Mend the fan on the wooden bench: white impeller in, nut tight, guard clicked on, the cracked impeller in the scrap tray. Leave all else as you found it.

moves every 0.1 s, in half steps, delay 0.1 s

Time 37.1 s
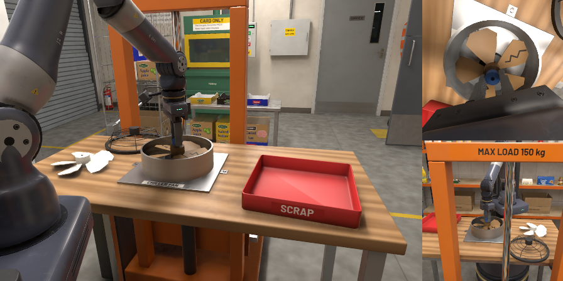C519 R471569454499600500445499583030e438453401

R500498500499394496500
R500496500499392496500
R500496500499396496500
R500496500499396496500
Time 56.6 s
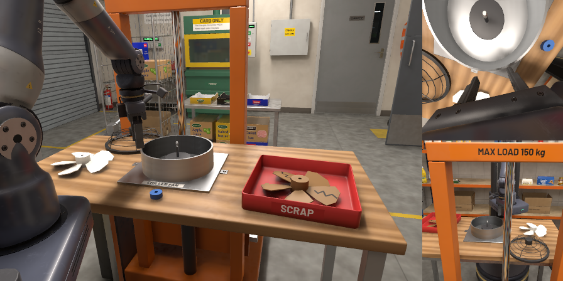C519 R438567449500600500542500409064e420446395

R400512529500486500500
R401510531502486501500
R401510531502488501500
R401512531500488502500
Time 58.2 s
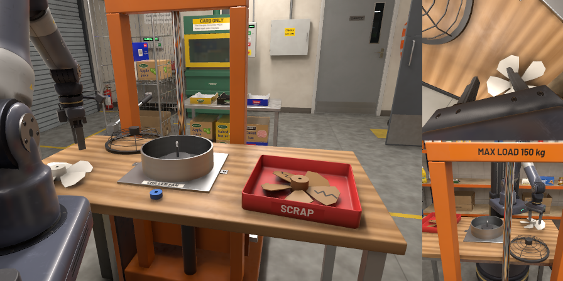C519 R392573464500600500557500418064e402452406

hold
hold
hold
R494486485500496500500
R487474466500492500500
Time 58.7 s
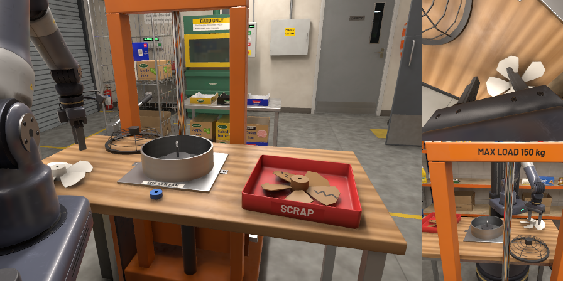C519 R392573463500600500557500418064e402451405

R480480443500490500500
R474498428500490500500
R470516423500488500500
R471532427500488500500
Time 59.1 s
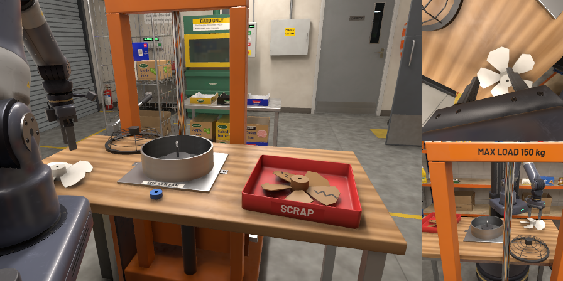C519 R387570451500600500563500423064e400447396

R482546451500492500500
R491554473498494500500
R497550488498496500500
R499536496
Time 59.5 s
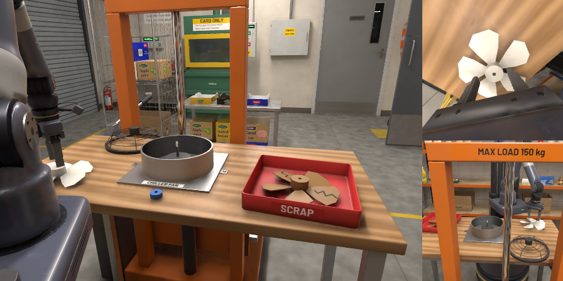C519 R384581441501600500568500427064e397450401

R501518498
hold
hold
hold
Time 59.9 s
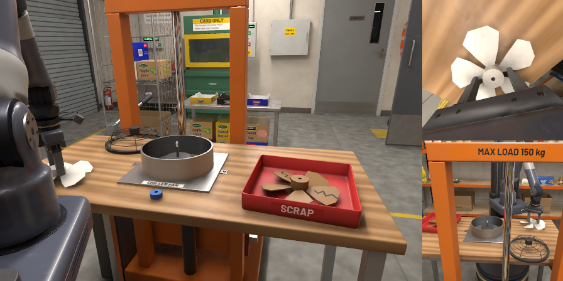C519 R384584441500600500568500427064e396451402

R502498500500500500460
R502498500500500500460
R500500500500500500460
R500500500500500500460
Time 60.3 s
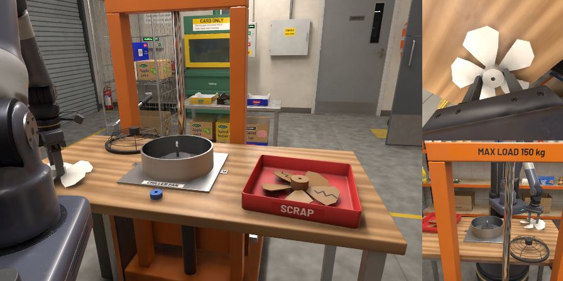C519 R384584441501600500568500427043e396451402

R500500500500500500460
R502500500500500500490
R504486499500500500490
R506462500500500500490
R523444502
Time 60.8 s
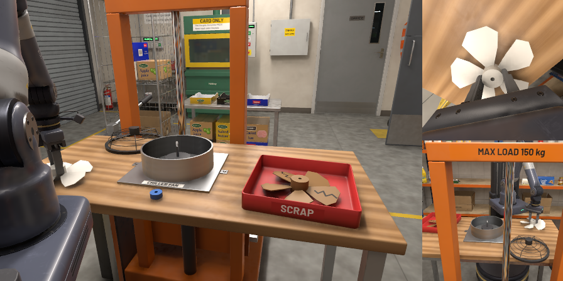C519 R384581441501600500568499427043e397449400

R551438506500502500500
R576442508500504500500
R587454511500506500500
R594464513500506500500
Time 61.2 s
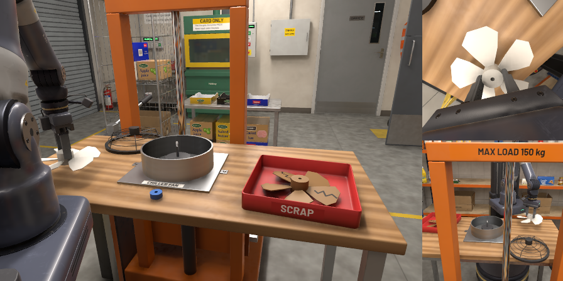C519 R395570443500600500567500425043e406444391

R598468514500506500500
R598472514500506498500
R598476514501508498500
R598480514501506498500
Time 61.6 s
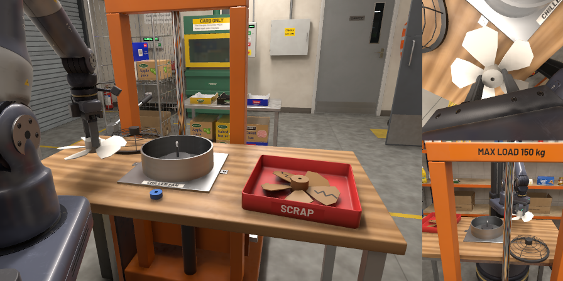C519 R416563446500600500563500422043e414443388

R598482514500506498500
R600484514500506500500
R600486514500506500500
R600486514500506498500
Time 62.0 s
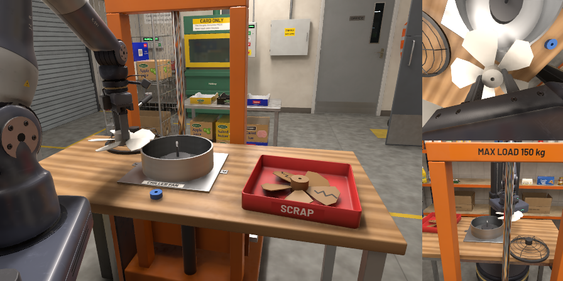C519 R438560449499600500559501419043e421444389

R598490514500506498500
R598494514500506498500
R596496513500506498500
R585502512
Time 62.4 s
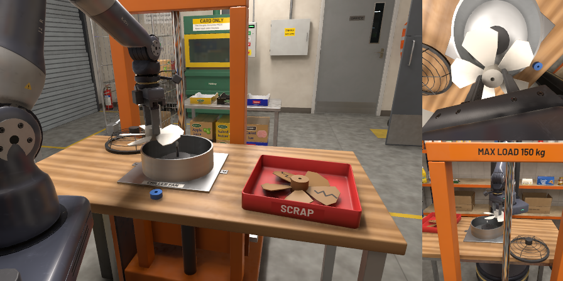C519 R462558453500600500555500416043e430447394

R562512509500504500500
R536514505
hold
hold
